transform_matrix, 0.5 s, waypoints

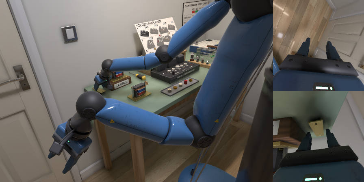R 778 -233 36, 55 -30 -78, 48 88 0, 49. L 570 404 118, 54 20 -82, 84 -25 49, 54. Base. Camera 211 691 538, 28 -84 -47, -96 -28 -7
right matrix: -0.682 0.483 0.549 0.778 0.376 0.875 -0.304 -0.233 -0.628 -0.001 -0.779 0.036; gripper: 0.049
left matrix: 0.102 0.838 0.536 0.570 0.948 -0.246 0.204 0.404 0.303 0.488 -0.819 0.118; gripper: 0.054
base: 0.000 0.000 0.000

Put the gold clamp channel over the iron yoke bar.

right matrix: -0.681 0.485 0.548 0.778 0.378 0.874 -0.304 -0.233 -0.627 0.000 -0.779 0.020
left matrix: 0.102 0.838 0.536 0.570 0.948 -0.245 0.204 0.404 0.303 0.487 -0.819 0.118
